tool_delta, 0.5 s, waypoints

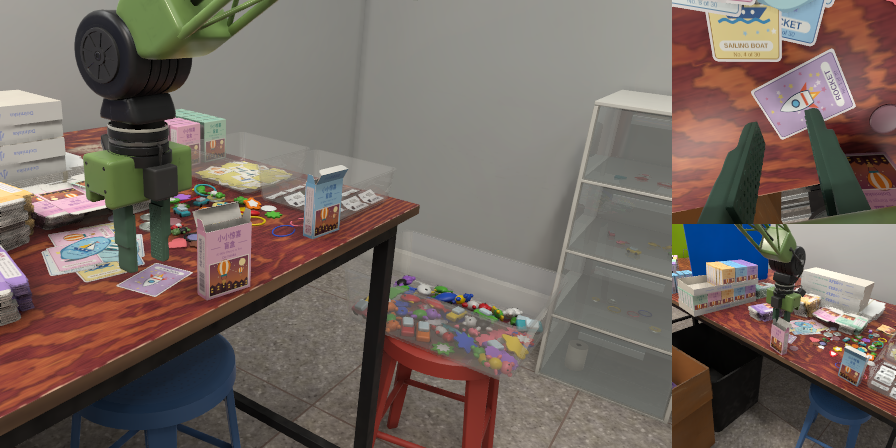R -206 311 647, 0 100 0, 58 0 82, 34. Camera 340, 3 35 94, 100 -7 0

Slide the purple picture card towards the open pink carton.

R519524506500500527500
